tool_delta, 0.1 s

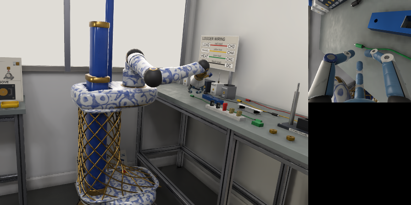R 276 283 1599, -1 67 74, 1 74 -67, 28, tips 0 -22 147, 19 11 147, -19 11 146. Base. Camera 1190, 2 23 97, 100 -7 0

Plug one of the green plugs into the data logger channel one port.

R498494529500500500499t500500500i500500500m500500500 B500500500
